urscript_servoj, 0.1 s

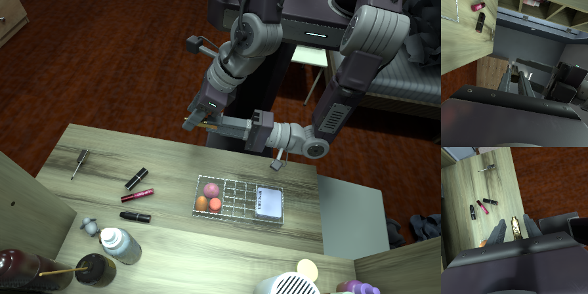R joints -15 44 105 -36 44 134, 427 -198 186, 0 -42 -91, -100 0 0, 46. L joints -11 89 79 101 88 -78, 428 -146 173, 0 -100 0, 0 0 100, 19. Torso joints 721. Camera 808 -117 652, -55 1 -83, -14 99 10
servoj([-0.2661, 0.7604, 1.8411, -0.6284, 0.7664, 2.3469]) # right
rq_move(149) # right
servoj([-0.1946, 1.5482, 1.3751, 1.7609, 1.5318, -1.3553]) # left
rq_move(211) # left
set_torso([0.721])

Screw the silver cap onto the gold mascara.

servoj([-0.1848, 0.7315, 1.8573, -0.6109, 0.7435, 2.2872]) # right
servoj([-0.1605, 1.5707, 1.3590, 1.7369, 1.5837, -1.3608]) # left
rq_move(255) # left
